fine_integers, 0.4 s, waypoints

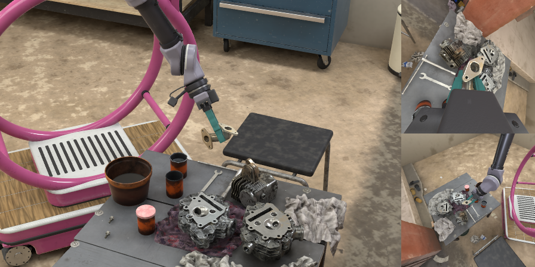R 234 -700 198, 23 -59 -78, -42 -78 47, 22. Camera -451 -2122 1232, 34 77 -54, 92 -40 0
23395,-69988,19817,24758,-4681,4703,2169

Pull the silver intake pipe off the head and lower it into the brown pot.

10067,-64186,18170,28704,-5062,780,35
